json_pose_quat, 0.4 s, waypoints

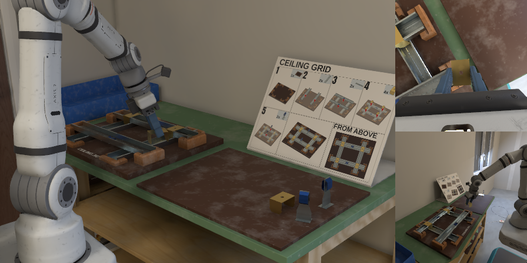R 463 172 969, 31 -11 -94, -30 -95 1, 34. Camera -336 -1066 1471, 57 75 -33, 79 -61 -3
{"arm": {"position": [0.463, 0.172, 0.969], "rotation": [0.029, 0.974, -0.151, 0.166], "gripper": 0.034}}

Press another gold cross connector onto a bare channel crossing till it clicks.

{"arm": {"position": [0.451, 0.255, 0.962], "rotation": [0.001, 0.986, -0.004, 0.164], "gripper": 0.001}}
